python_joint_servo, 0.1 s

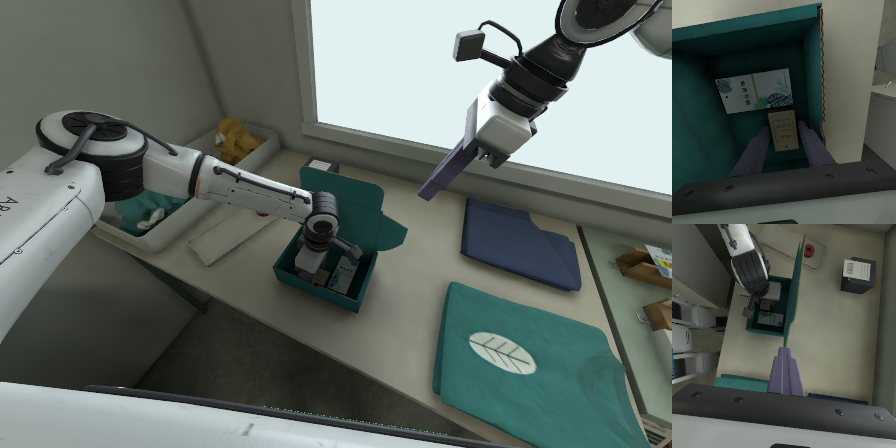R joints 115 42 -100 100 114 -76 -17, 476 -119 309, 10 29 -95, 96 -29 1, 0. L joints 90 17 -120 93 84 -67 151, 444 103 19, 4 13 -99, -96 29 0, 53. Torso joints 388. Base. Head 7 49. Camera 148 9 574, 66 8 -75, 12 -99 0
right.servo_j([2.005, 0.737, -1.749, 1.749, 1.988, -1.327, -0.295])
right.gripper.move(0.000)
left.servo_j([1.579, 0.302, -2.092, 1.626, 1.471, -1.175, 2.644])
left.gripper.move(0.053)
torso.move(0.388)
base.move(0.000, 0.000, 0.000)
head.move(0.116, 0.849)

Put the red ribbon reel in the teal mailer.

right.servo_j([2.006, 0.738, -1.749, 1.751, 1.988, -1.327, -0.294])
left.servo_j([1.618, 0.321, -2.066, 1.662, 1.497, -1.210, 2.643])
head.move(0.117, 0.847)
